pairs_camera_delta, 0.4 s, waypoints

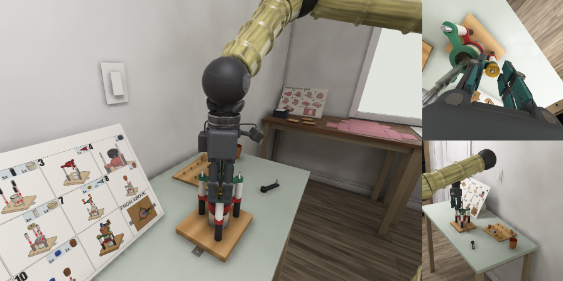R 21 109 433, -2 94 35, -10 34 -93, 35. Base. Camera 423, 3 -94 -35

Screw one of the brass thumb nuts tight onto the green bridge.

position x=+0 y=+0 z=+0 rotation rx=+0.9 ry=-29.1 rz=-10.8 grip=-15 | base forward=+0 left=+0 turn_left=+0.0
